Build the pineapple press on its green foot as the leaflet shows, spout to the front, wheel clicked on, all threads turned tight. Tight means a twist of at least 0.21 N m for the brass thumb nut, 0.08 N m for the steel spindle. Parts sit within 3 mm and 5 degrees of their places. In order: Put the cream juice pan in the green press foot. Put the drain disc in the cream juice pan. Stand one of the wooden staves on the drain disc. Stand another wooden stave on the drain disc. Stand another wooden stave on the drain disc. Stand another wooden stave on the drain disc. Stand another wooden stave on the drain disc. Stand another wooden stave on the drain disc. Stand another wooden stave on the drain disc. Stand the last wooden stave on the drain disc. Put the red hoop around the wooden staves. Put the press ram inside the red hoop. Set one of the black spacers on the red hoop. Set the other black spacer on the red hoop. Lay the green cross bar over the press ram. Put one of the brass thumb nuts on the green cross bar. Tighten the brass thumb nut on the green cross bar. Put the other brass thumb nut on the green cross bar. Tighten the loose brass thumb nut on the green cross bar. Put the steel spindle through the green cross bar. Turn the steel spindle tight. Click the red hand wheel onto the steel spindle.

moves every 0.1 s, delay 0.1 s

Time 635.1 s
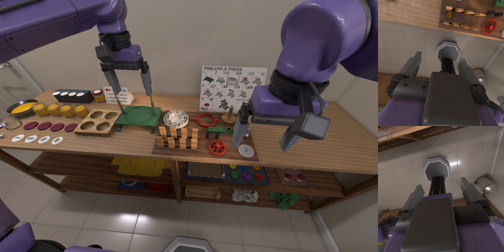C545 R539560302500600500599500489094e607522256 L455557351500600500599500490094e407520285

hold
R500497500 L500497500
R500491500e500491500 L500491500e500491500
R500482500e500482500 L500482500e500482500
R500474499e500474500 L500474500e500474500
R500468499e499472499 L500468499e502471499
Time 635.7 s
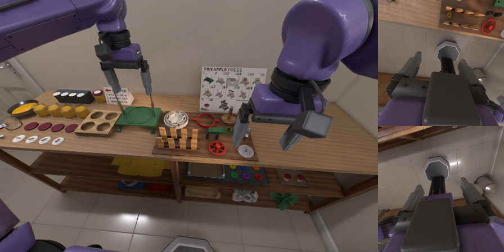C545 R539560302500600500599500489094e607522256 L455556351500600500599500490094e407520284

R500469499e499472499 L500469499e502472499
R500472500e499473500 L500472500e501473500
R500474500e500474500 L500474500e500474500
R500476501e500475501 L500476500e499475500
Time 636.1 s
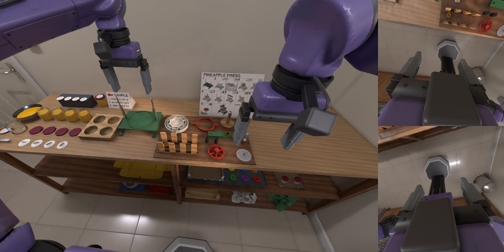C545 R539558302500600500599500489094e607521256 L455555351500600500599500489094e408520285

R500481500e502477501 L500481500e497477501
R500490500 L500489500
hold
L500500500
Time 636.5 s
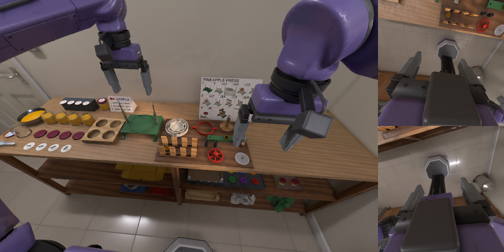C545 R539560302500600500599500489094e607522256 L455557351500600500599500490094e407520285

hold
hold
hold
hold
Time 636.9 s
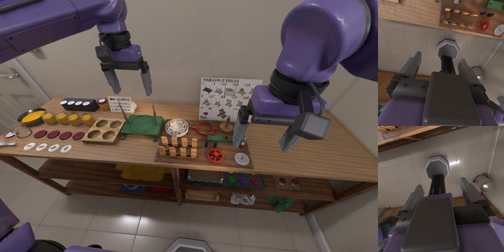C545 R539560302500600500599500489094e607522256 L455557351500600500599500490094e407520285

R500500500500501500500
R500503502499503499500
R500507504499506499500e496497501
R500512506498509498500e494495502
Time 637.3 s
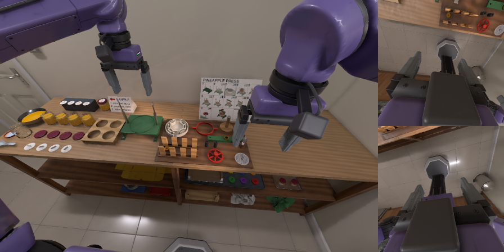C545 R539561303501600499599499487094e607522257 L455557351500600500599500489094e407520285

R501516508497512497500e492494502
R502521510497516496500e490493503
R504525512497520495500e488492503
R506530513497524495500e486491503
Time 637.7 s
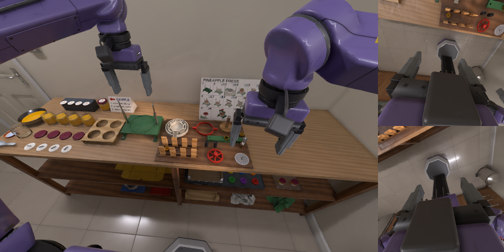C545 R540567306504600496596495472094e605520257 L455557351500600500599500489094e407520285

R510533514497528494500e484490504
R514536515497532492500e482489504
R519538515498536491500e480488504
R525541516500540489500e478488503
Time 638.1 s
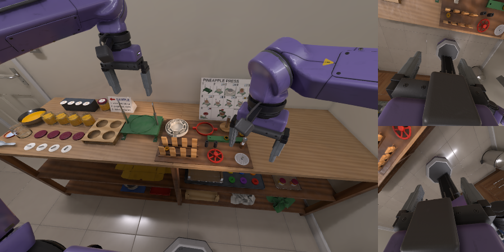C545 R544581311511599488576484437094e597516259 L455557351500600500599500489094e407520285

R532542517502544488500e476488502
R542542519505546486500e474487501
R553541523510545484500e471487501
R567538530517540482500e469487500
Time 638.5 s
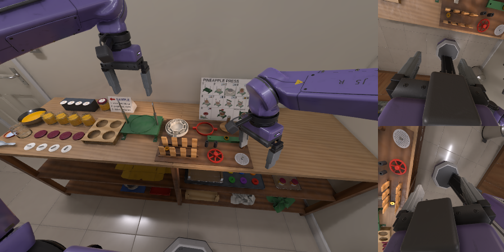C545 R555594317517597484536479409094e591513260 L455557351500600500599500489094e407520285

R580532537523529479500e467488499
R586520543527512478500e467489498
R584508546527495477500e468490498
R575496547524479477500e469492498
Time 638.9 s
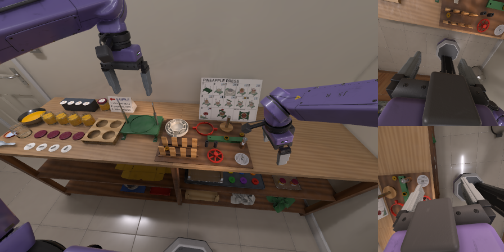C545 R586604332541591506505504400094e578508260 L455557351500600500599500490094e407520285

R563488546519469476500e470494499
R549483543513462477500e470495499
R537481538509459479500e471496499
R526483531505459483500e472498500
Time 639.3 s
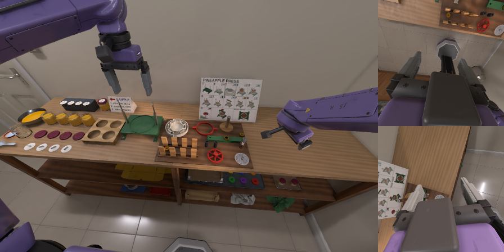C545 R604601346553576537540516410094e570506260 L455557351500600500599500489094e407520285

R517487522503462488500e475499501
R512491514502469496500e479501503
R509496505501477505500e484502505
R510500497501488515500e489503507
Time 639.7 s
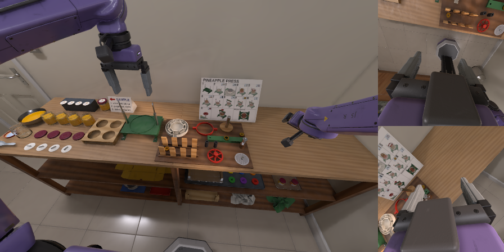C545 R611597353541568561575513435094e562506260 L455557351500600500599500489094e407520285

R510504490499498522500e495504508
R512506485497507527500e500504509
R513507481495513527500e503504509
R514507477493518526500e504504509
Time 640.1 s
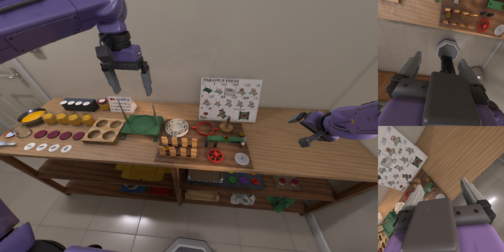C545 R615598349519578560568534435094e560507264 L455557351500600500599500489094e407520285

R514507475491520524500e504504509
R515507472490522523500e504505509
R516505470488523521500e504505509
R516505467487524518500e504504508
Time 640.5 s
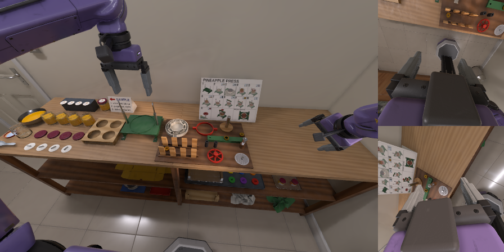C545 R620600341510587549542540419094e561508266 L455557351500600500599500489094e407520285

R516503465486524516500e504503507
R515502464486523513500e504503507
R514500464485523511500e503504507
R513499465485522509500e503504506
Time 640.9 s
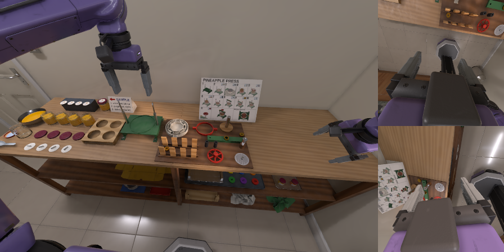C545 R625601329504595531510531405094e562510268 L455557351500600500599500489094e407520285

R513498467486521507500e503504506
R512497469487520506500e503503505
R511496472488518504500e502503505
R509496474489516503500e501503504
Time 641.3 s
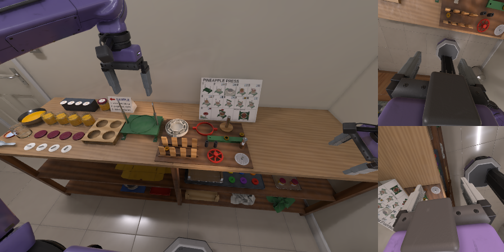C545 R630600316501599513481513403094e564511271 L455557351500600500599500489094e407520285

R507496477490514502500e501502504
R506496482492511501500e501502503
R505496486494509501500
R503498490496506500500
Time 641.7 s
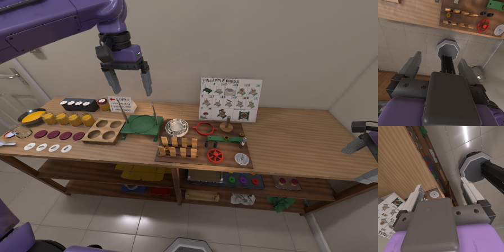C545 R633599309500600502466502406094e564512272 L455557351500600500599500489094e407520285

R502499494
hold
R500500499499500500500
hold
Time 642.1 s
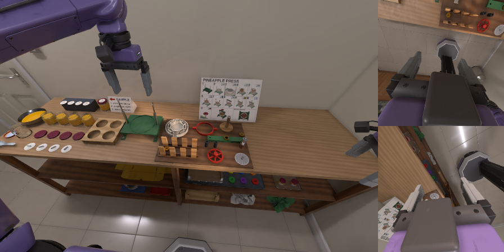C545 R633598308500600500464500407094e564512272 L455557351500600500599500489094e407520285

hold
hold
B500500503
B502500510
B503500521
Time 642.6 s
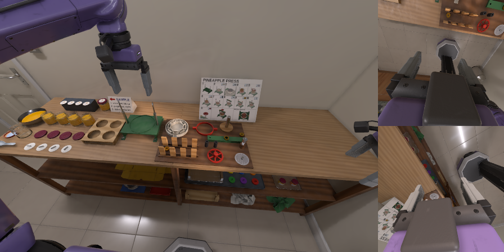C545 R633598308500600500464500407094e564512272 L455557351500600500599500489094e407520285

R499499501 B505500532
L497501501 B506500541
R498499502 B508500549
B510500557
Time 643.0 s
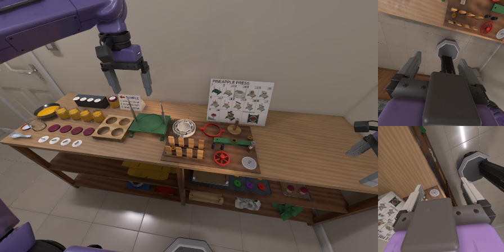C545 R633598308500600500464500407094e563512272 L455557351500600500599500489094e407520285

B511501565
B511501572
R499500501 L499500500 B512501577
B513501580
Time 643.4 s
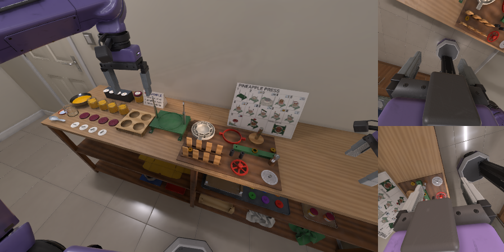C545 R633598308500600500464500407094e563512272 L454557351500600500599500489094e406520284

B514501583
L499500500 B514501585
B514501586
B513501586
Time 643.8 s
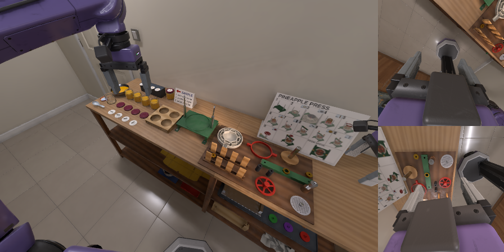C545 R633598308500600500464500407094e564512272 L454557351500600500599500489094e407520284

B513501584
R499499499 B513501581
B513501576
B512501571
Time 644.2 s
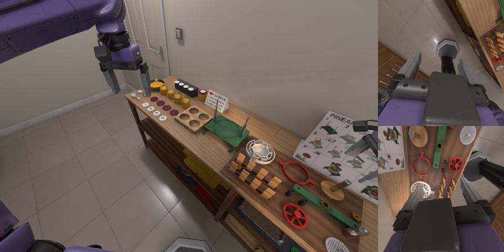C545 R633598308500600500464500407094e564512272 L454557351500600500599500489094e407520284

B510501565
R501500499 B509501558
B508501549
L501499499 B507501540
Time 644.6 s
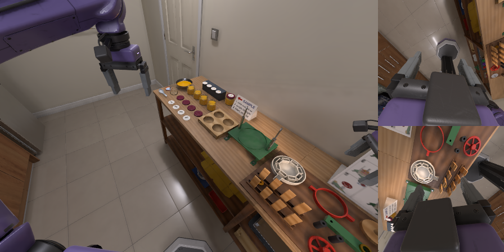C545 R633598308500600500464500407094e563512273 L454557351500600500599500489094e406520283

R501500499 B505500530
B503500521
R501500498 L502500499 B502500511
R501500497 L502499499
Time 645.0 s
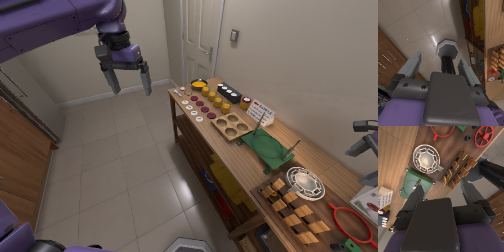C545 R633598308500600500464500407094e564512272 L455557351500600500599500489094e407520284

hold
R501500499
hold
hold
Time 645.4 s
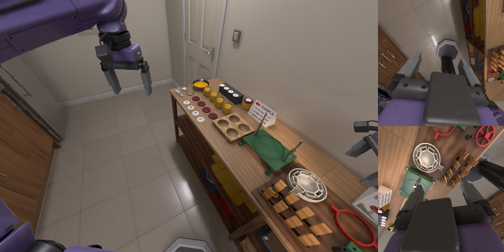C545 R633598308500600500464500407094e564512272 L455557351500600500599500489094e407520285

hold
hold
R500500500500500500460
R501499500
R502502500
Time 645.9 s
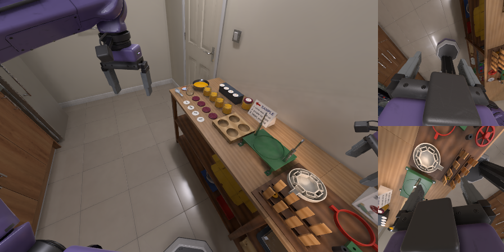C545 R633598308500600500464500407092e564512272 L455557351500600500599500489094e407520285

R503515500
R505532501500499500500
R506552502
R508566502500498500500
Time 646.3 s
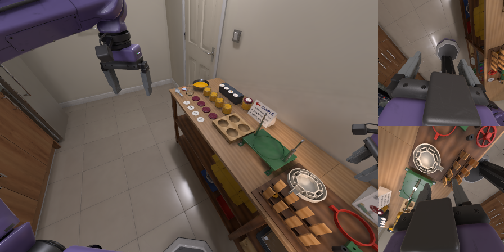C545 R634602308500600500464500407054e566513274 L455557351500600500599500489094e407520285

R509574502
R510576502501498500500e532530526
R510576502501498500500
R509575502
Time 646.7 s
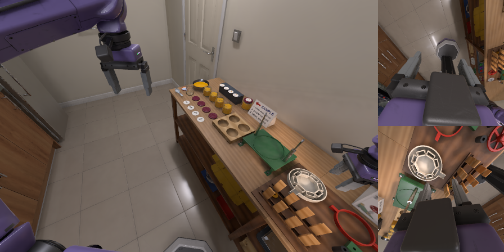C545 R637627308500600499466499406054e576521282 L455557351500600500599500489094e407520285

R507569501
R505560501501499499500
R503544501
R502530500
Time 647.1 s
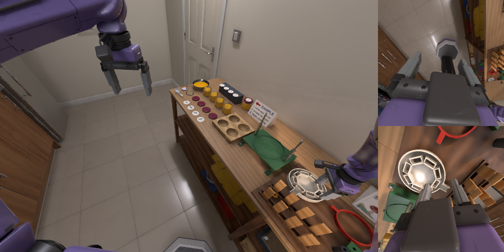C545 R640653309499600500468499405054e589537290 L455557351500600500599500489094e407520285

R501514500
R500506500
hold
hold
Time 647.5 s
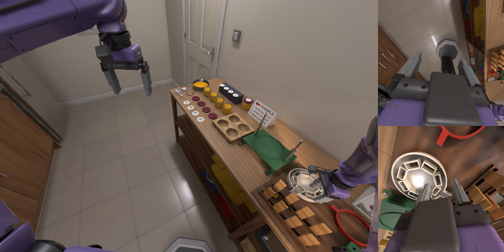C545 R640659309500600500468500405054e590539290 L455557351500600500599500489094e407520285

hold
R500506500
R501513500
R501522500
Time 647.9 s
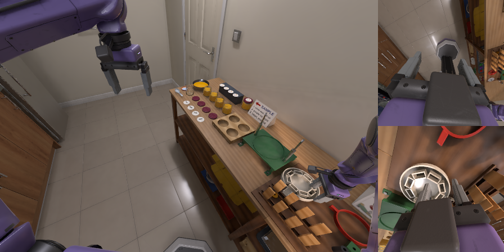C545 R640659309500600500468500405054e591539290 L455557351500600500599500489094e407520285

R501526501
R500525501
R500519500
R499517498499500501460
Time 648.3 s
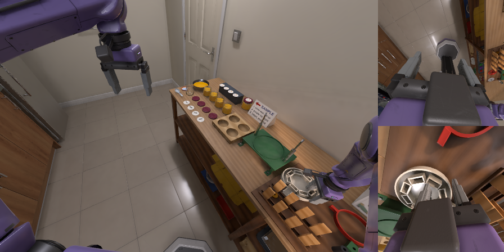C545 R641666310501600501468502405054e595545292 L455557351500600500599500489094e408520285

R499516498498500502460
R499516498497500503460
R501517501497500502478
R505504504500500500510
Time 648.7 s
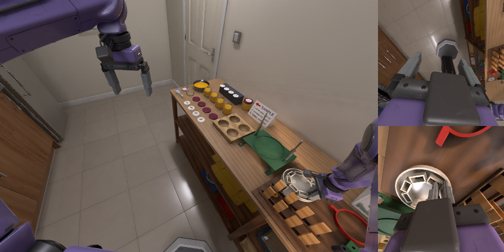C545 R642666310501600502468502405006e596545293 L455557352501600500599499489094e409520286

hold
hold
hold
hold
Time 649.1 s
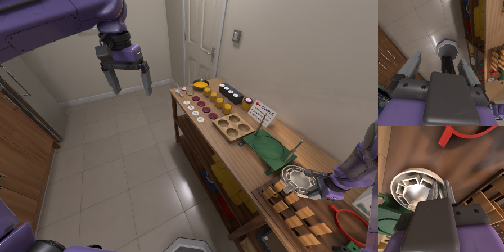C545 R641666310500600502469502405016e595544291 L455557351500600500599500489094e407520285

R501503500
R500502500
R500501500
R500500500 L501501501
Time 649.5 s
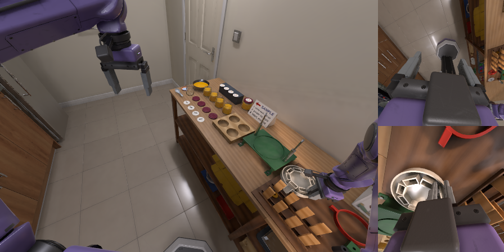C545 R641666310501600502468502405016e595544291 L455557351500600500599500489094e408520285

hold
R500495500
R500488500499499500537
R495482503499498500500
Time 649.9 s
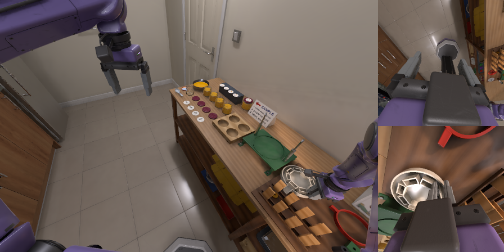C545 R641666310501600502468502405019e594543291 L455557351500600500599500489094e407520285

R488481507499498500500
R483485510499498500500
R483491511499498500500
R488496508
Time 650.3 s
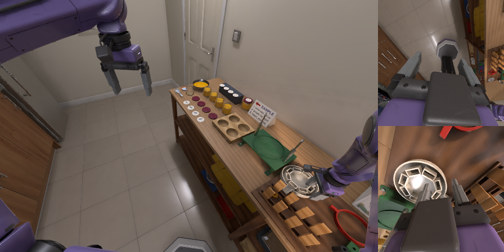C545 R637659312501600501471501404053e589539291 L455557351500600500599500489094e407520285

hold
hold
hold
hold
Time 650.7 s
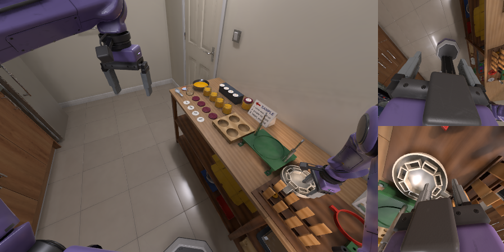C545 R635659314501600500472500404053e586538292 L455557351500600500599500489094e407520285

hold
R500501500
R500507500500500501500
R500514500
R500522500
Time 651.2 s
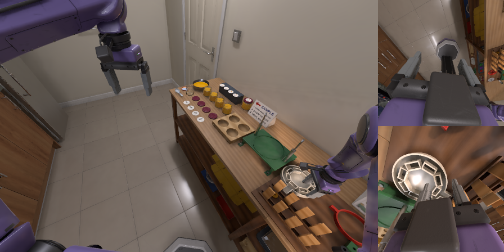C545 R635660314500600500472500404053e588540292 L455557351500600500599500489094e407520285

R500526501
R499525500
R500519500
R499511500
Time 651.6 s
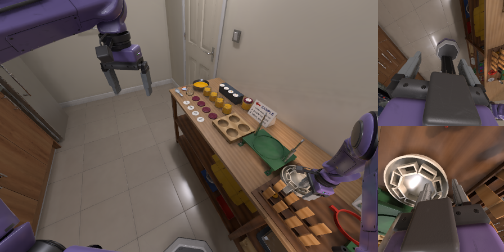C545 R635669314500600500472500404053e591546294 L455557351500600500599500489094e407520285

hold
hold
R500500500500500500460
R500500500500500500460
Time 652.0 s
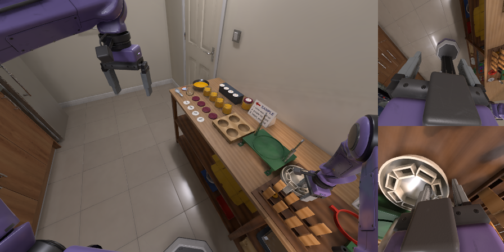C545 R635671314500600500472500404052e591546294 L455557351500600500599500489094e407520285

R500500500500500500461
hold
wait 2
R500491500
R500479500
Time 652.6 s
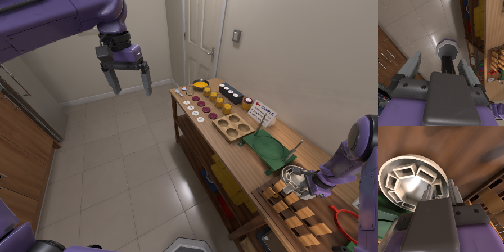C545 R635671314500600500472500404037e591546294 L455557351500600500599500489094e407520285

R501458501
R500439500e479461488
R500425500e473455483
R499419500e471455480
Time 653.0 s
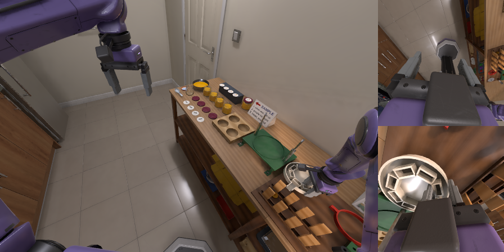C545 R634659313500600499472499404037e587539291 L455557351500600500599500489094e407520284

R500418500e471458476
R500419500e472462475
R500422500e475468475
R499427501e478474477
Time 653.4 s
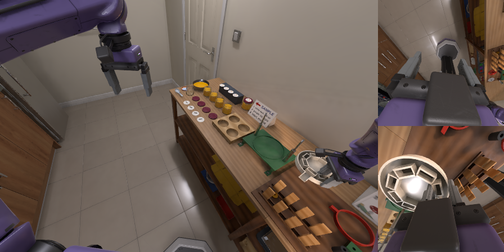C545 R635632314500600500472500404037e577524284 L455557351500600500599500489094e407520285

R497442506
R493459514
R486477529
R479488545
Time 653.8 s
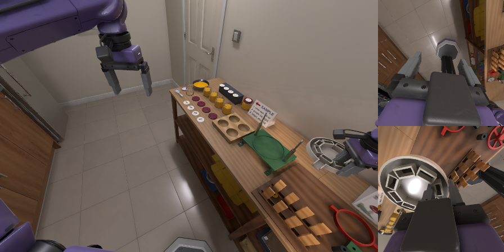C545 R634611316500600499472499404037e570517278 L455557351500600500599500489094e407520285

R472494559501501500500
R467497567
R464498570501502500500
R464499569
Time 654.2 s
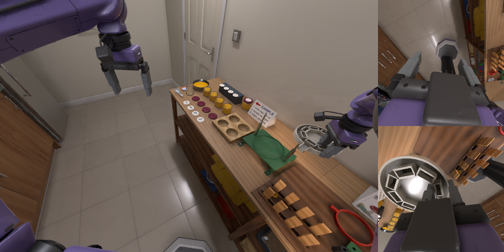C545 R625608333500600499471499404037e567521283 L455557351500600500599500489094e407520285

R469500561
R475503549e499524520
R483513534502501500500
R489526522
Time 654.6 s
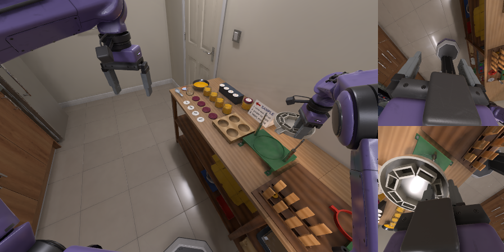C545 R613609356499600498470498405037e566532292 L455557351500600500599500489094e407520284

R495546511
R498563504
R500575501
R501578499e504538517
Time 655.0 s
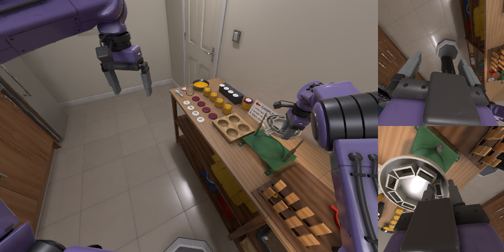C545 R611626361499600499469499405037e567541298 L455557351500600500599500489094e407520285

R501572499e504538515
R501563499
R500546499
R500530498
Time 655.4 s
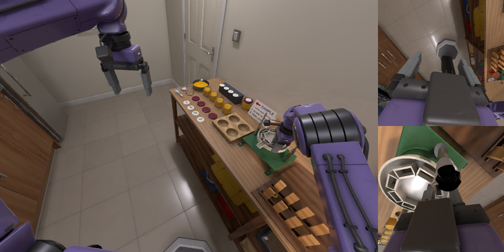C545 R611649361499600499469498405037e569552302 L455557351500600500599500490094e407520284

R501514498
R501504499
hold
hold
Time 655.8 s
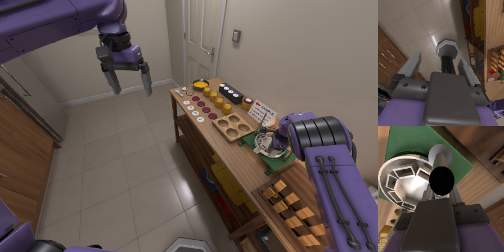C545 R611657361499600499469499405037e570557303 L455557351500600500599500489094e407520285

hold
hold
R500498500502500500500
hold
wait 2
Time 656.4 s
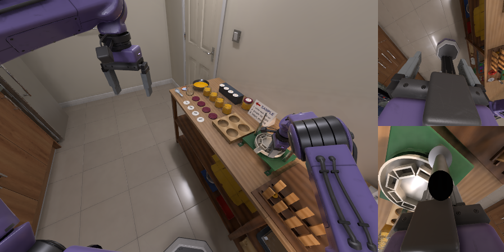C545 R611657361499600500469500405037e570557303 L455557351500600500599500489094e407520285

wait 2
R500499500
R501501500500500499500
R501503500
R501504500
R500504500
